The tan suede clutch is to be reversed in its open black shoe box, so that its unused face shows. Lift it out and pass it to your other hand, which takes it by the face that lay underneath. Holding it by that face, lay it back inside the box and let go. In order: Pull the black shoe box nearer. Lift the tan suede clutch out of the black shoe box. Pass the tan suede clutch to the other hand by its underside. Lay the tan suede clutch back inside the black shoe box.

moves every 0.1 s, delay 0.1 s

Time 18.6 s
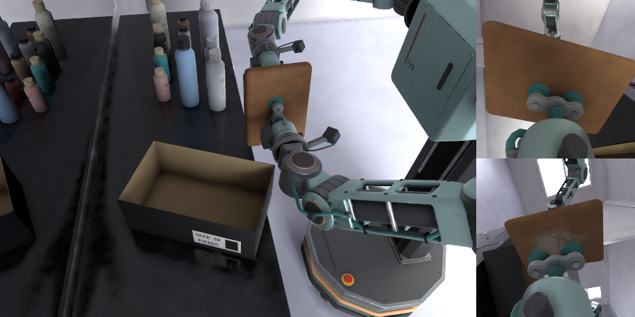C548 R522631428512500401499400500040e546624559 L519633402483509598506599492000e576586317

R497500489 L483498470485486484500
L484498472483486484500e532474490
L485497476482486484500e524470500
L485497483482486484500
L484497490481486484500
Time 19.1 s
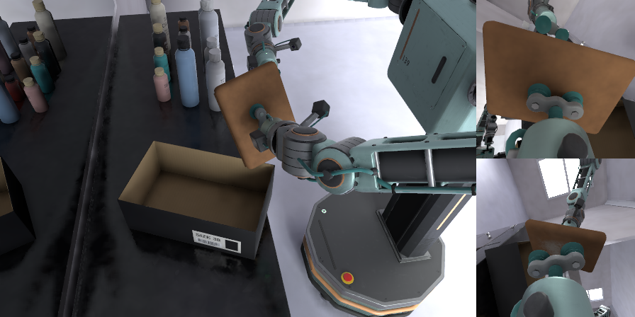C548 R521631426514501401499400498040e543622556 L511631391468545583539587469000e587570316

L482498495480486484500
L481498499480487483500
L481498501480487483500
R498502507 L481499500479487484500
L480502495480486484500
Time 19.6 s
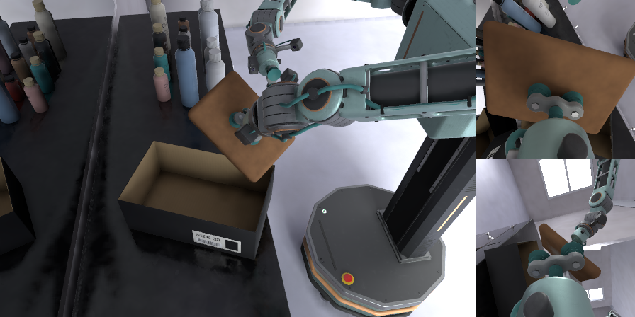C548 R521631426514502401499400498040e545623557 L502630386470579554571556457000e583553336

L478506489481486484500
L476511481481487484500
L472522471483487484500
L468533470484487485500
R501501493 L466539482486490488500
